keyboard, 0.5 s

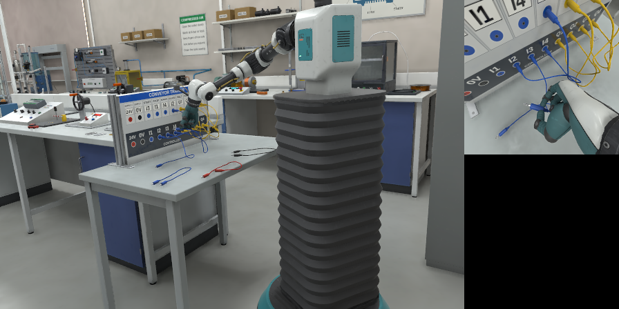R -268 337 1853, -42 78 -46, -2 50 87, 1, tips 18 35 106, 19 57 107, 7 45 63, -10 43 56, -22 42 51. Base. Camera 1256, -1 25 97, 100 6 0

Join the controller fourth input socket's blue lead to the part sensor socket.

> d11 r27 w39 i13 e16 j2 x1 thumb 0 1 -1 index 0 0 -1
